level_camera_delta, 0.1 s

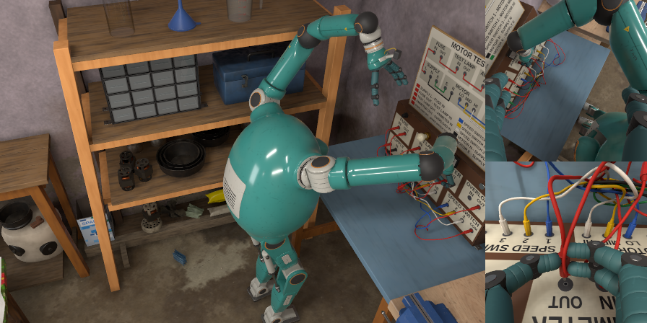R 798 1181 1218, 24 97 8, -38 1 93, 4, tips 0 -14 130, 12 7 131, -12 9 131. L 484 738 1198, 42 85 -32, -74 11 -67, 126, tips 0 75 145, 12 -74 147, -12 -74 147. Base. Camera 1350, 0 66 75, 100 0 0

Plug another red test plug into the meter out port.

R503498504500505503496t500517489i500487492m500485491 L500500500 B500500500
